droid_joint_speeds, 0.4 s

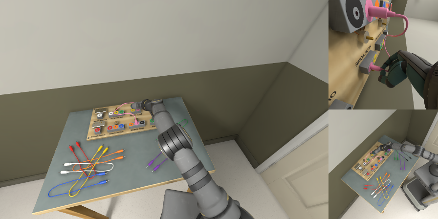R joints -47 62 -29 63 114 39 -165, 607 431 63, 74 29 -61, -27 96 12, 0, tips 12 33 90, 16 46 92, 6 37 53. Torso joints 540. Base. Camera 19 171 654, 69 10 -71, 15 -99 0

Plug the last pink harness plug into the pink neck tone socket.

[-0.16, -0.42, -0.04, 0.53, 0.02, 0.02, -0.15, 0.79, -0.004, -0.048, 0.010, -0.008, 0.052, 0.009, 0.000, -0.003, 0.022, 0.001, 0.000, 0.000, 0.000]
